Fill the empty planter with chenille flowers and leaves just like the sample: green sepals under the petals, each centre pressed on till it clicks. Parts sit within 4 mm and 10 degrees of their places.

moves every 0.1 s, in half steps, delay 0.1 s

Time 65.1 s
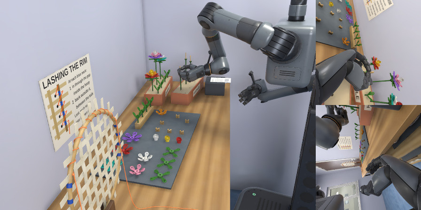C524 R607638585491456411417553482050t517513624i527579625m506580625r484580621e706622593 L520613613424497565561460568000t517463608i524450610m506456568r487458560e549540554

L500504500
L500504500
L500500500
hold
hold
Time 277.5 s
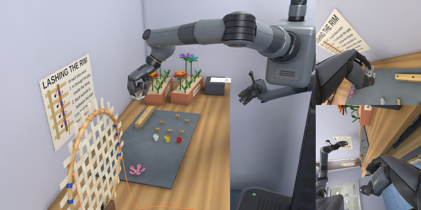C524 R607638585491456411417553482050t517513624i527579625m506580625r484580621e706622593 L472605526495600499597505523014t516476623i525434625m506456568r487459560e552537463

L524456614499520504500e470476552
L526460613499520503500e471472560
L530462612497520503500
L532464614497520505500
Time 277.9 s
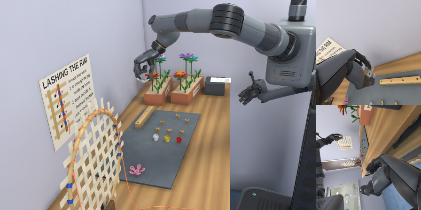C524 R607638585491456411417553482050t517513624i527579625m506580625r484580621e706622593 L478596551492600498599508508014t516476623i525434625m506456568r487459560e545532475

L535468615499522504500t502495500m500500499r500500499
L537470614499522503500
L539470614499522503500
L543474614497522503500e487482578
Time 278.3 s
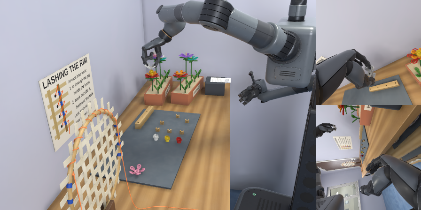C524 R607638585491456411417553482050t517513624i527579625m506580625r484580621e706622593 L486589576489599498599511491014t517476624i525434625m506456567r487459559e540529490

L547478613497524505500e492482580
L547480613497524505500
L550482610499524503500
L552486609497524503500
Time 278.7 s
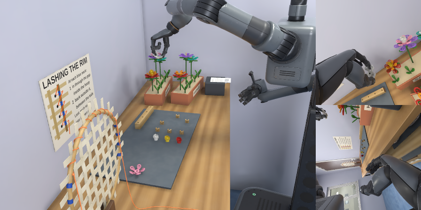C524 R607638585491456411417553482050t517513624i527579625m506580625r484580621e706622593 L494585598486599497596513476014t517476624i525434625m506456567r487459559e539526504

L554488609497524505500
L558492609497524505500t500495499m500500501r500500501
L562496608497526503500
L565500605497526503500
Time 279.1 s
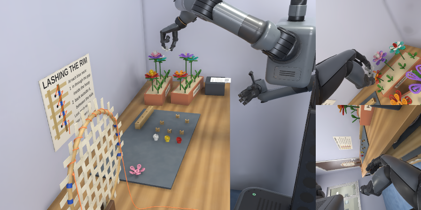C524 R607638585491456411417553482050t517513624i527579625m506580625r484580621e706622593 L508583626483598496588514455014t517476624i525434625m506456567r487459560e541527527

L568508600497526503500
L574514598496526501500
L578522592494526500500
L582532585494526500500
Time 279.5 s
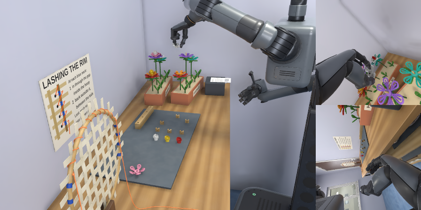C524 R607638585491456411417553482050t517513624i527579625m506580625r484580621e706622593 L522585645481598496579512441014t517476624i525434625m506456568r487459560e545530541

L577538570496524499500
L566544548495518497500
L548542524496512495500
L530532509498508494500
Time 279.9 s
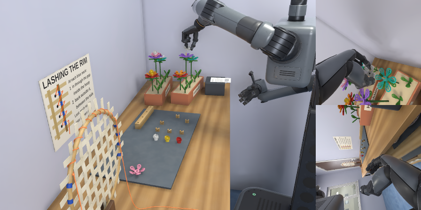C524 R607638585491456411417553482050t517513624i527579625m506580625r484580621e706622593 L538594659482598493569508428014t517476624i525434625m506456568r487459560e552536555

L517520501499504496500
L508510499
hold
hold
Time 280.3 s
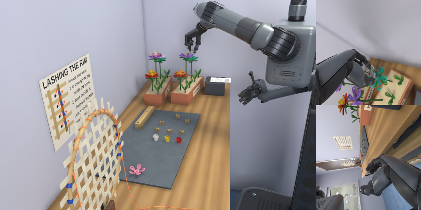C524 R607638585491456411417553482050t517513624i527579625m506580625r484580621e706622593 L541598659484598493568506426014t517476624i525434625m506456568r487459560e553538557

hold
hold
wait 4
L500508494501500496500
L499516490504500492500
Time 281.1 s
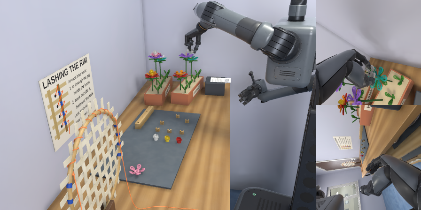C524 R607638585491456411417553482050t517513624i527579625m506580625r484580621e706622593 L541599659485599493568505426014t517476624i525434625m506456568r487459560e552538556

L499512492
hold
hold
hold
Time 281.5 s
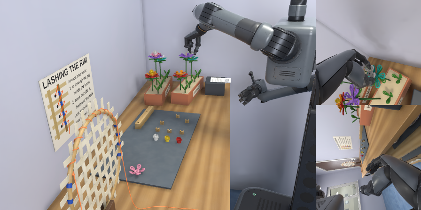C524 R607638585491456411417553482050t517513624i527579625m506580625r484580621e706622593 L541600658487599495568505427014t517476624i525434625m506456568r487459560e550539555

hold
hold
L498502501
L498504501
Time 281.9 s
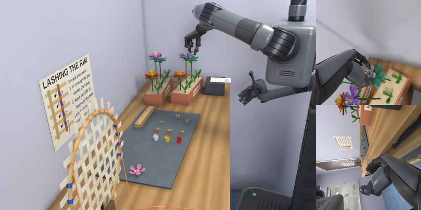C524 R607638585491456411417553482050t517513624i527579625m506580625r484580621e706622593 L541600658487599495568505427014t517476624i525434625m506456568r487459560e551539555

L498504501
L500504500
L500504500
L500504500
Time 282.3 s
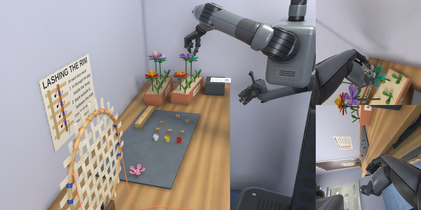C524 R607638585491456411417553482050t517513624i527579625m506580625r484580621e706622593 L541601658487599494568505427014t517476624i525434625m506456568r487459560e550539555

L500504500
L500506500
L498508501
L499508503
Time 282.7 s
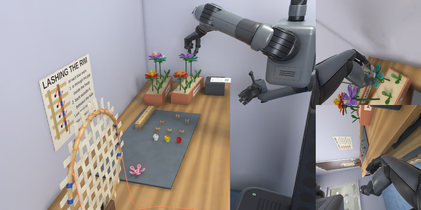C524 R607638585491456411417553482050t517513624i527579625m506580625r484580621e706622593 L541603658487599494568505427014t517476624i525434625m506456568r487459560e550540555

L499508503
L501510502
L501510502
L501508504
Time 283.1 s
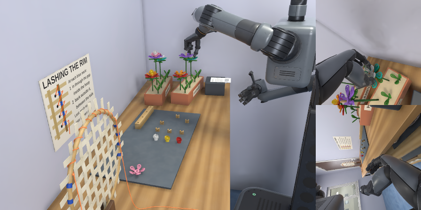C524 R607638585491456411417553482050t517513624i527579625m506580625r484580621e706622593 L541605659487599494568505427014t517476624i525434625m506456568r487459560e551541556

L501506502
L500504500
hold
L500500500t500497500m500500501
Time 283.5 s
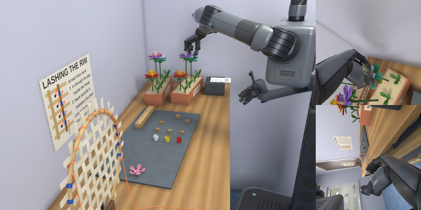C524 R607638585491456411417553482050t517513624i527579625m506580625r484580621e706622593 L541606659487599494568505427012t517474623i525435624m506456568r487459560e551542556

hold
Lr500500501
hold
hold
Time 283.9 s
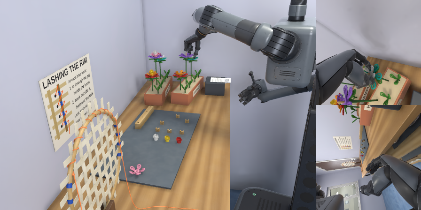C524 R607638585491456411417553482050t517513624i527579625m506580625r484580621e706622593 L541606659487599494568505427012t517474624i525435624m506456568r487459561e551542556

hold
Li500503500m500500501
Lt500499500i500501500
Lt500501500i500500499m500500499
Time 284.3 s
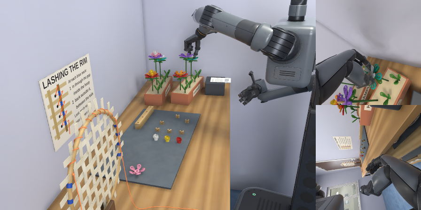C524 R607638585491456411417553482050t517513624i527579625m506580625r484580621e706622593 L541606659487599494568505427012t517474624i525435625m506456569r487459561e551542556

Li500499500m500500499
Lt500502500i500498500
Lt500502500i500497500
Lt500504500i500497500
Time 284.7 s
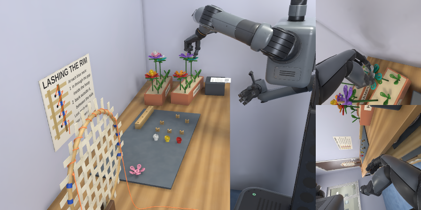C524 R607638585491456411417553482050t517513624i527579625m506580625r484580621e706622593 L541606659487599494568505427014t516476624i525434624m506456568r487459561e551542556

Lt500509500i501490501m500500503r500501502
Lt500509500i501489501m500500505r500501504
Lt500509499i501488500m500500505r500501504
Li501491500r500500503
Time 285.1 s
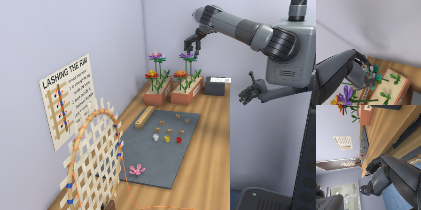C524 R607638585491456411417553482050t517513624i527579625m506580625r484580621e706622593 L541605659487599495568505427026t517483623i526424625m506456573r487460565e551541556

Lt501505500m500500502r500500502
Lt501500500i500498500
Lt501493500i500505500m500500499r500500499
Lt500492500i499507500m500500497r500500497
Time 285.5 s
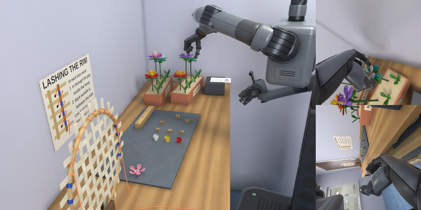C524 R607638585491456411417553482050t517513624i527579625m506580625r484580621e706622593 L541605659487599495568505427031t517486623i527420625m506456574r487460566e551541556

Lt500493500
Li500504500m500500497r500500497
Lt500499500m500500497r500500497
Lt500498500r500499498
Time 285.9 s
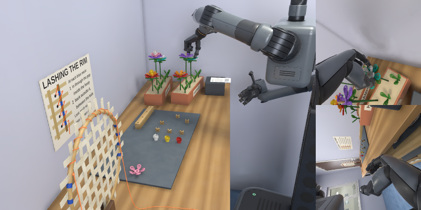C524 R607638585491456411417553482050t517513624i527579625m506580625r484580621e706622593 L541606659487599495568505427020t517478623i526427625m506456570r487460562e551542556

Lm500500499r500499500
Lt500499500m500500501r500500501
Lm500500502r500500502
Lm500500503
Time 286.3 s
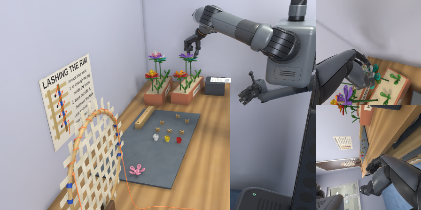C524 R607638585491456411417553482050t517513624i527579625m506580625r484580621e706622593 L541606659487599495568505427019t517478623i526428625m506456570r487459562e551542556

L498496501i500499500m500500501r500500501
L498480501502498499500i500499500m500500499r500500499
L491464499504492499500t500501500r500500499
L473456496508480499500t500507500i501496500m500500501r500500501
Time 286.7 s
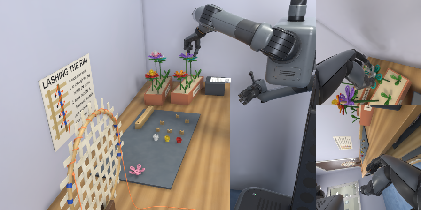C524 R606638585491456411417553482050t517513624i527579625m506580625r484580621e706622593 L540603659488599495569505428019t517477623i526427625m506456571r487459563e551541556

L453452490512466498500m500500503r500501503
L427446475513458496500m500500504r500501503
L409444458515456495500r500500502
L403450441513458496500i500499500r500500502
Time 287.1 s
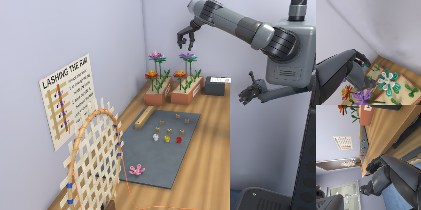C524 R607638585491456411417553482050t517513624i527579625m506580625r484580621e706622593 L525590654491600503587510453028t517484623i526423625m506456574r487460565e549535551

L408458429511464496500m500500501r500500501
L413466421509468495500
L417474413507470496500
L420482410505474496500
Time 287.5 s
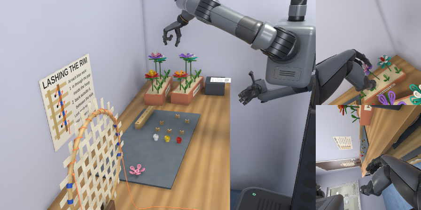C524 R607638585491456411417553482050t517513624i527579625m506580625r484580621e706622593 L508583639492599508596510475028t517484623i526422625m506456575r487460567e544532541

L423486405503476495500
L428490401503478495500
L431494398503480497500
L435498397503482497500
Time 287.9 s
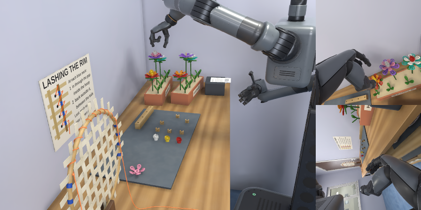C524 R607638585491456411417553482050t517513624i527579625m506580625r484580621e706622593 L490580615494599511600507494028t517484623i526422625m506456575r487460567e538530521

L438502394501482496500
L442506393501482496500
L446510391501484496500
L448512391501486496500
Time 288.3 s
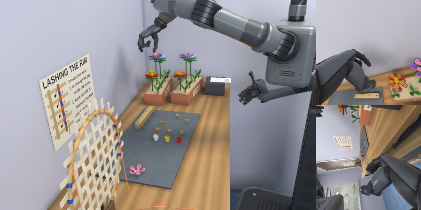C524 R607638585491456411417553482050t517513624i527579625m506580625r484580621e706622593 L477581591495599512600504508028t517484623i526422625m506456575r487460567e536531503

L452514390499486498500e509502430
L455518388499486498500
L457520388499488496500
L461524386499488496500
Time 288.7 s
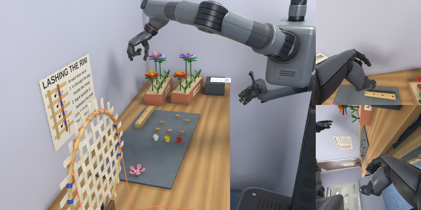C524 R607638585491456411417553482050t517513624i527579625m506580625r484580621e706622593 L467585567496599512598502518028t517484623i526422625m506456575r487460567e539533488

L463526386499488498500
L468528386499488498500
L473526397499490498500
L485516440499494498500
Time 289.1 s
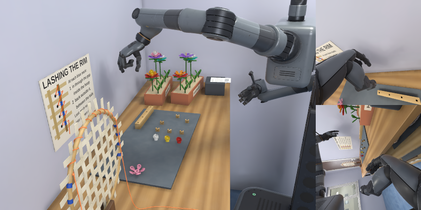C524 R606638585491456411417553482050t517513624i527579625m506580625r484580621e706622593 L461590545497599511597500525028t517484623i526422625m506456575r487460567e542536477

hold
L501500502
L501500504498500501500
hold
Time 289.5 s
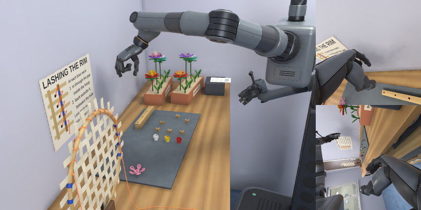C524 R607638585491456411417553482050t517513624i527579625m506580625r484580621e706622593 L460592540497599511596500527028t517484623i526422625m506456575r487460567e544537473

L498504488
L488516445499496498500
L481530403499492498500
L480538387499490498500
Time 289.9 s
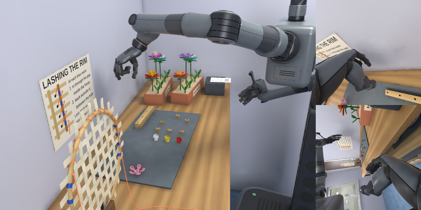C524 R607638585491456411417553482050t517513624i527579625m506580625r484580621e706622593 L458595529498599510596499530028t517484623i526422625m506456575r487460567e546539468

L483542383497490499500e527508460
L488544386497490499500
L492546391497492499500
L498550391497492499500
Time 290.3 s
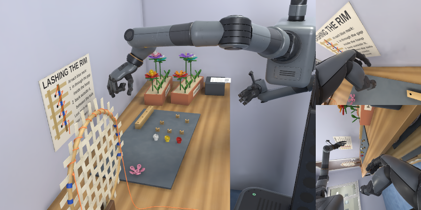C524 R607638585491456411417553482050t517513624i527579625m506580625r484580621e706622593 L455605504498600509593498536028t517484623i526422625m506456575r487460567e553541460

L502552390497492499500
L507556391496492499500
L512560395496492499500
L518564400496492499500
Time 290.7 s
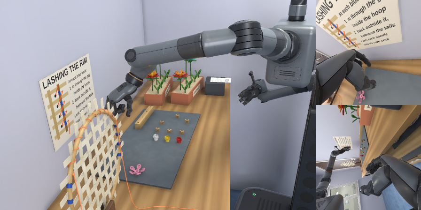C524 R607638585491456411417553482050t517513624i527579625m506580625r484580621e706622593 L456616483499600506591499541028t517484623i526422625m506456575r487460567e557543455

L526568403496492499500
L534572409496492499500
L539572420496492499500
L540566436496494499500
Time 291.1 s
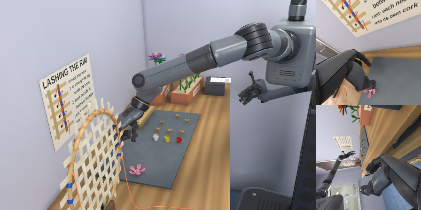C524 R607638585491456411417553482050t517513624i527579625m506580625r484580621e706622593 L462632462499600503588499547028t517484623i526422625m506456575r487460567e562545450

L538556456496496499500
L530542476497496499500
L521526487498496501500
L511512494
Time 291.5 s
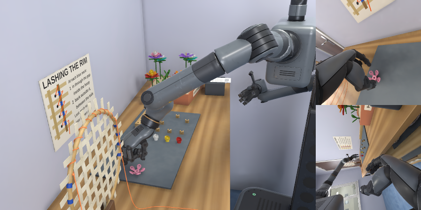C524 R607638585491456411417553482050t517513624i527579625m506580625r484580621e706622593 L470643453500600501587500550028t517484623i526422625m506456575r487460567e564546449

L504504499
hold
hold
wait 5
L501510502499500498500
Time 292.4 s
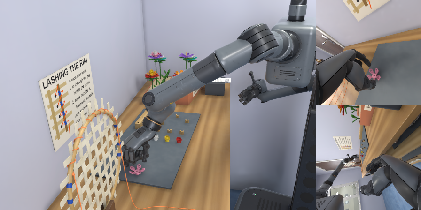C524 R607638585491456411417553482050t517513624i527579625m506580625r484580621e706622593 L471644453499600500586500550028t517484623i526422625m506456575r487460567e564546449

L499522503
L498526501
L500524500
L502520499
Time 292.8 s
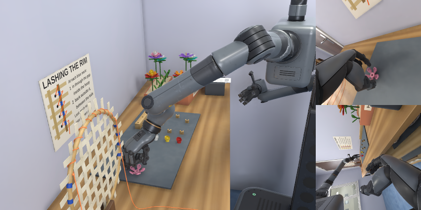C524 R606638585491456411417553482050t517513624i527579625m506580625r484580621e706622593 L470648453500600500586500550028t517484623i526422625m506456575r487460567e561548450

L501514502
hold
hold
hold
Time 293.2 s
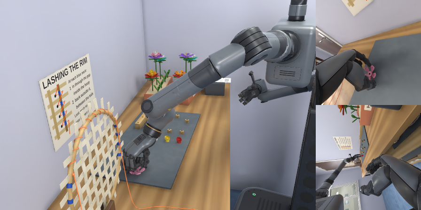C524 R607638585491456411417553482050t517513624i527579625m506580625r484580621e706622593 L470651453500600500586500550028t517484623i526422625m506456575r487460567e560548450

Lt500495500i500505500
Lt500490500i499511500
Lt500497500i500503500
L500500500t500495500i500504500m500500497r500500497
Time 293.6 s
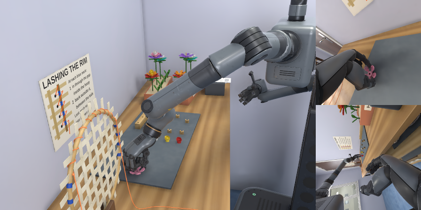C524 R607638585491456411417553482050t517513624i527579625m506580625r484580621e706622593 L470651453500600500586500550018t517478623i526430625m506456575r487460567e561548450

Lt500499500i500503500m500499500r500500501
Lt500497500m500500501r500500501
Lt500501500i500501500
Lt500497500i500503499m500500499r500500499
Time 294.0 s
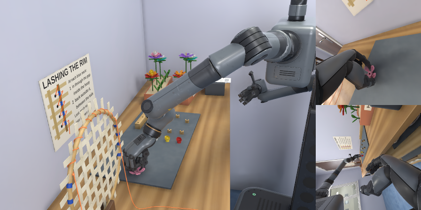C524 R607638585491456411417553482050t517513624i527579625m506580625r484580621e706622593 L470651453500600500586500550017t517478623i526431625m506456575r487460567e561548450

Lt500496500i500504499m500500497r500500497
Lt500494499i499505499
Lm500500497r500500497
Lt501495499m500500497r500500497
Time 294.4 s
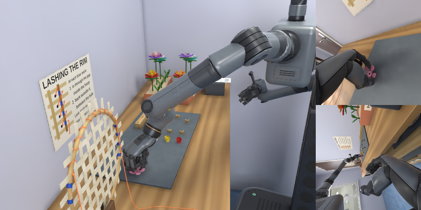C524 R607638585491456411417553482050t517513624i527579625m506580625r484580621e706622593 L470651453500600500586500550015t517476623i525433625m506456572r487460564e561548450

Li500504499m500500497r500500497
Li500505499m500500497r500499498
hold
L500494500
L500484500t501495499m500500499r500499499
